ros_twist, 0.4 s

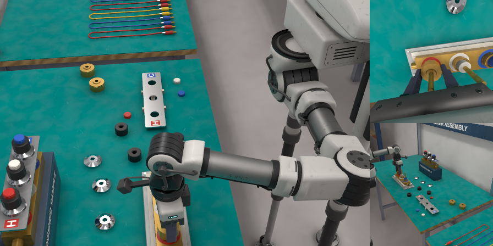R 622 265 76, -1 0 -100, -4 -100 0, 47. Base. Camera 747 892 959, -18 -72 -67, -97 25 0

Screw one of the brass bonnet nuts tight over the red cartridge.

twist: {linear: {x: 0.000, y: 0.001, z: 0.000}, angular: {x: 0.00, y: 0.00, z: -0.16}}
gripper: {position: 0.062}
cmd_vel: {linear: {x: 0.000, y: 0.000}, angular: {z: 0.000}}
